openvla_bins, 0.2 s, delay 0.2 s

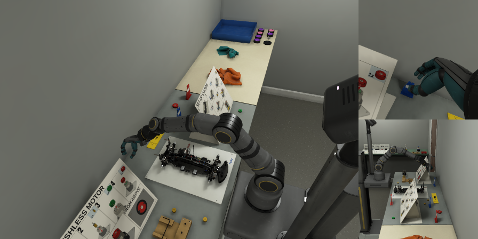R -235 161 1079, -25 91 33, -87 -36 33, 28, tips 12 19 104, 18 59 105, 3 60 106. Base. Camera 1066, -6 -73 -68

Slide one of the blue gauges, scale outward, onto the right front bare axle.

115 139 157 123 127 132 89 128 128 128 128 128 128 128 128 128 128 128 128
